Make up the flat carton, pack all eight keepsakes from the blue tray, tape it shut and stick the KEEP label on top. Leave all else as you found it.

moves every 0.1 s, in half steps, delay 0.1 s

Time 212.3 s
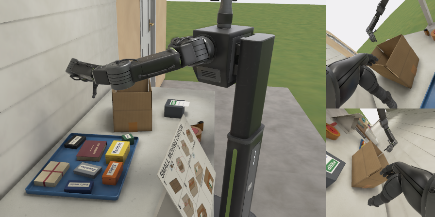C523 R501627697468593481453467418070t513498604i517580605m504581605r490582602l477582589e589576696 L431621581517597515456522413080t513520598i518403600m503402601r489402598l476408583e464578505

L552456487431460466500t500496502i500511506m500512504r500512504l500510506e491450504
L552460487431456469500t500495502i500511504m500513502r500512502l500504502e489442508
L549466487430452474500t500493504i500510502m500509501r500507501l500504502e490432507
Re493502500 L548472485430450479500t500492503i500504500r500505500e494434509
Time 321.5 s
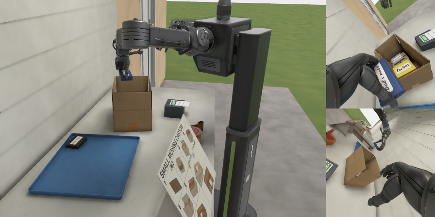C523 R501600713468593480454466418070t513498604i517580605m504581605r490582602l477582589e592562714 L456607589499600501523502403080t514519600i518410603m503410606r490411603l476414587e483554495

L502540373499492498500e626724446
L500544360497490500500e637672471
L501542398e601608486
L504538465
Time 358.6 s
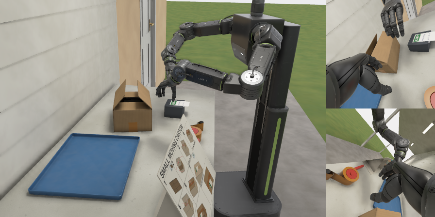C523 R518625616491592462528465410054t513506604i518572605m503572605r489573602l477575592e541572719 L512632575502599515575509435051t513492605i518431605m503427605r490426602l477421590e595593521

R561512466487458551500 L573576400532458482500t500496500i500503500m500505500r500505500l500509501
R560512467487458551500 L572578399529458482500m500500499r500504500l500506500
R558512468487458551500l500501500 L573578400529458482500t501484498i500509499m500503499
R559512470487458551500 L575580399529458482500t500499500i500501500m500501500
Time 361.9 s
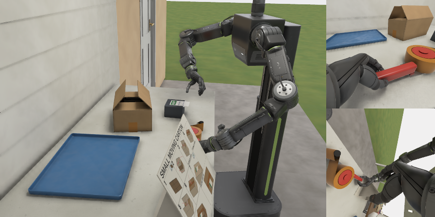C523 R542630601464561430589501455056t513505604i518573605m503573605r489574602l477576591e541581712 L544680538502580561600500496019t512478605i518446605m503446606r490446603l477444592e625603521

Lt501491498i500503499m500503499r500502499l500506500
Lt502476492i500509497m500506497r500504499
Lt504464484i499515493m501510496r500504499
Lt505461481i499518492m501511495r500505498
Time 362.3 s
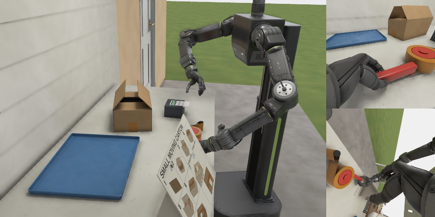C523 R542630601464561430589501455056t513505604i518573605m503573605r489574602l477576591e541581712 L544680538502580561600500496016t512477605i518448605m503447606r489447603l477451592e625603521

Li499519492m501512495r501507498l500501500
Lt505463481
Lr501506498
Lr500507497
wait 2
L496476505499502498500
L493452510497504500500
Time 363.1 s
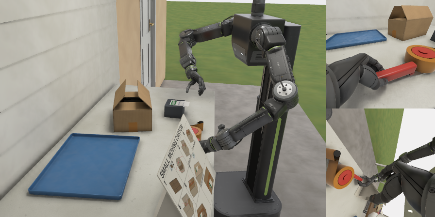C523 R542630601464561430589501455056t513505604i518573605m503573605r489574602l477576591e541581712 L544680538502580561600500496016t513476605i518447605m504447606r489447602l477452592e625602521

L481422521494510499500
L472404533493514500500
L460392544493520500500i498521491r501505499e470436465
L454392553494524502500t501465482i498523490m500513494r501504499e461446474
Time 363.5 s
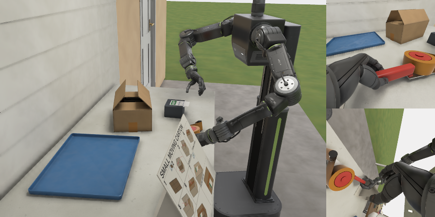C523 R542630601464561430589501455056t513505604i518573605m503573605r489574602l477576591e541581712 L540668541506582557600499490015t516474604i518445606m504447606r489449601l477452592e623593515

L453394561495528504500
L457396570495528504500t498467483i501525489
L463400579495530504500
L470402585494530502500
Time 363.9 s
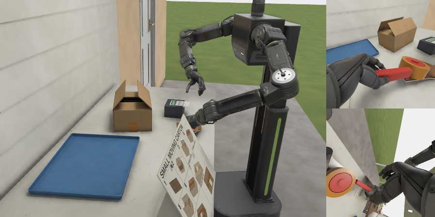C523 R542630601464561430589501455056t513505604i518573605m503573605r489574602l477576591e541581712 L533651551514584552597499475015t516475604i519445606m504448605r490450601l477452592e617586512

L479408594492530503500
L487412598490530507500t498466482m501511496r500501500
L499418604483530510500
L506424604478528514500
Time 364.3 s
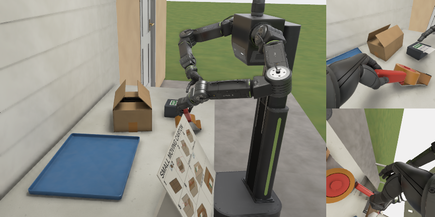C523 R542630601464561430589501455056t513505604i518573605m503573605r489574602l477576591e541581712 L530636566521587544591499459014t516474604i514445606m503449605r490452601l477452592e610586513

L511438591476524515500t497466482i503525489
L511452571481518514500
L509470543t496466482
L506484523496506505500
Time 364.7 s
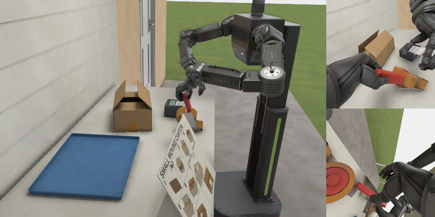C523 R542630601464561430589501455056t513505604i518573605m503573605r489574602l477576591e541581711 L531627579519594529585499448015t515474604i515445606m504448605r490451601l477452592e605586514

hold
hold
hold
hold
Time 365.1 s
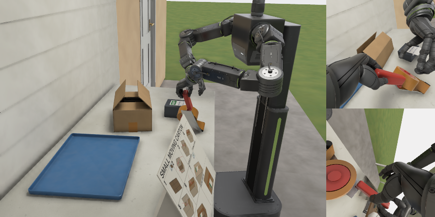C523 R542630601464561430589501455056t513505604i518573605m503573605r489574602l477576591e541581711 L531626581518594528584500446015t513474604i515445606m504448605r490450602l477452592e604586514

L501496502502500499500t497466482
L502498503
hold
hold
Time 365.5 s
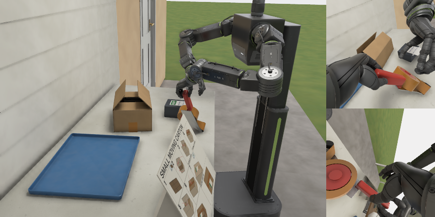C523 R542630601464561430589501455056t513505604i518573605m503573605r489574602l477576591e541581712 L531626581518594528584500446015t511475604i515446606m504447605r490448602l477452592e604587514

hold
R493516487496496498500
R483534470490492497500 Lt502465483i502522489
R476550453486490495500
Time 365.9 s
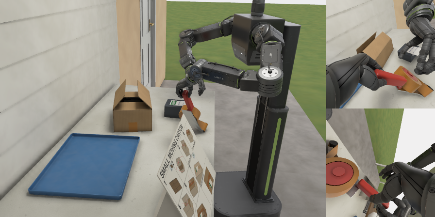C523 R541631600465561429590500456056t513505604i518573605m503573605r489574602l477576591e542585710 L531627581518594528584500446015t509475604i515447605m504447606r489447602l477452592e604587514

R471558442485490496500
R471556439488494497500
R476552439t500503500i500497500m500497500r500497500l500497500 Lt504464482i503523489
R479542444t500509500i500491500m500492500r500492500l500492500
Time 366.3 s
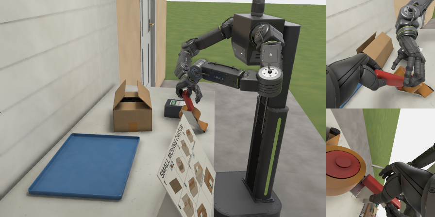C523 R536640590470556423592495461056t513505604i518573605m503573605r489574602l477576592e547599699 L531627581519594528584499446016t509476604i514447605m504447606r489447602l477452592e604587514

R483536448t500513500i500487500m500488500r500488500l500488500
R484530457t500512500i500488500m500488500r500488500l500489500 L502496503i500521490
R487526465t500510500i500495500m500493500r500495500l500495500
R494516477t500503500i500495500m500495500r500495500l500495500 Lt505464483i498519492
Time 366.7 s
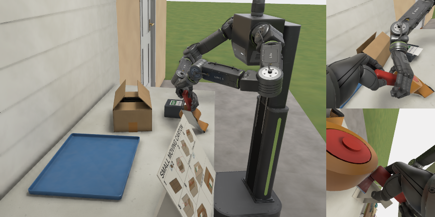C523 R533647581471556422592494461031t513517604i518560605m503561605r489561602l477563592e548602689 L531626581518594528584500446015t509476604i522449605m504447606r490446603l477452592e604587514

Rt500503500i499500500m500497500l499500500 Lt507463482i493512495r501508497
Ri500498500m500499500r500494500
Rt501509498i500496499m500499499l500499500 Lt510463482i496516493
Rt501517495i500491498m500497499l500499500 Li497519491r500507498
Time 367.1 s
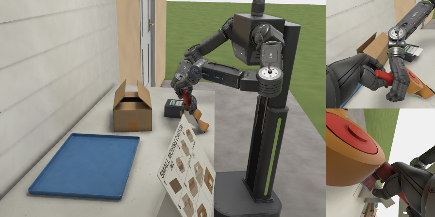C523 R532648579470556423592494460024t513521604i518558605m503558605r489556602l477562592e549603687 L531626581518594528584500446016t508476604i519447605m504447606r490446603l477452592e604587514

Rt502525490i499487496m500494498l500498500
Rl500498500 Lt509464482
Rt502514494i500490497m500493498r500496500 Lt509464482i500521491
Rt501505499i500493498m500495499r500495500l500498500
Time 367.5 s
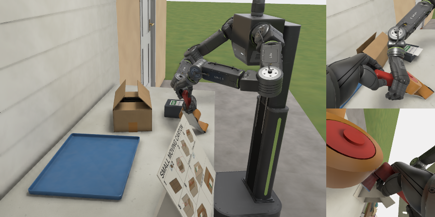C523 R532648579470556422592494460000t514541598i517548603m503553603r489554602l477560592e549603687 L531626581519594528584500446016t509476604i516447605m504447606r489448602l477452592e604587514

Rt500497503i500497500m500498501r500495500
Rt499490505i500500501m500501502r500495500 Li501522490m500511495
Rt499488505i500501501m500502502
Rt500492503m500501501r500497500
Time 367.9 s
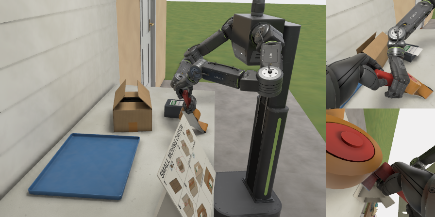C523 R532648579470555422592494461000t513537601i518548604m503550604r489548603l477558592e549603687 L531626581519594528584499446016t511476604i518447605m503448606r489449602l477452592e604587514

Rt501506498i500495499m500497500r500498500l500499500
Rt502519492i499489496m500494498l500498500 Lt508463481i497521491
Rt503522489i499488495m500493497
Rt502515493i499491496m500495498r500498500
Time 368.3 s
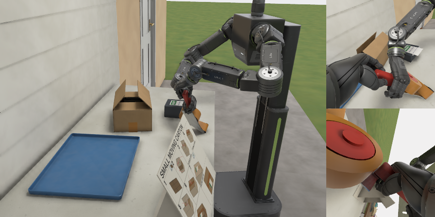C523 R532648579470555422592494461000t513539601i517545604m503546604r489546603l476557592e549603687 L531626581519594528584499446016t511476604i520447605m503448606r489449602l477452592e604587514

Rt501504498i500495498m500499500l501499500
Rt502502500i500495499l501499500
Rt503513494i500489496m501497499r500499500l500498500
Rt503516492i499487495m501496499
Rt503517491i499487494m500495498r500498500
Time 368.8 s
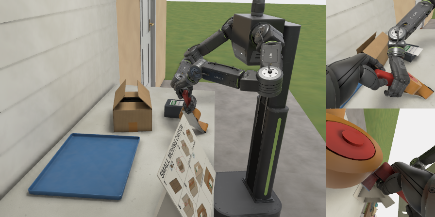C523 R532648579470555422592494461000t513541600i518546604m504545603r489544603l477555592e549603687 L531626581519594528584500446016t511476604i520447605m503448606r489449602l477452592e604587514

Ri499486494m500495498l501498500
hold
Lt509463481i496522490
Rt504516491r500499500l500498500
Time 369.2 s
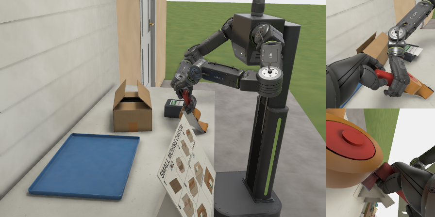C523 R532648579470555422592494461000t513542600i520544604m503544603r490542603l477553592e549603687 L531626581519594528584500446016t512476604i521447605m503448606r489449602l477452592e604587514

Rm500495498
hold
Rl501498500
hold
R502500499t502508496i498494498m501498499l500499500 Li491522489r501504499
R506500498t500499500i500499500m500501500l500501500
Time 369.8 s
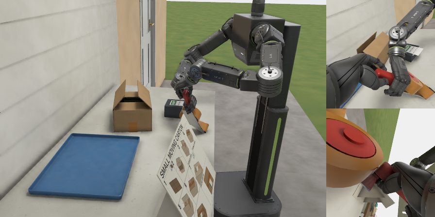C523 R532648579470555422592495460000t513543600i520543604m503543603r490541603l477550592e549603687 L531626581519594528584499446016t513476605i525448605m503448606r489449602l477452592e604587514

R508500497t500490504i498502501m500503502l500499500
Rt501501500i497496498m500500501
Rt502512495i497491496m501496499
Rt504522488i498486493m501493496l500498499
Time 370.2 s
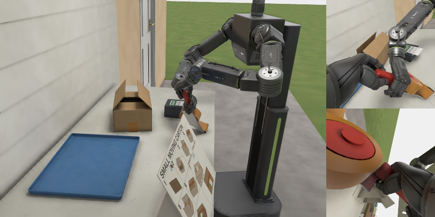C523 R533648579470555422592494461000t512537602i518545605m503545605r490541603l477550592e549603687 L531626581519594528584499446016t513476605i521447605m503448606r490449602l477452592e604587514

Ri499487494
hold
hold
hold
R502498503500500500500 L501496502t508463481i496524488
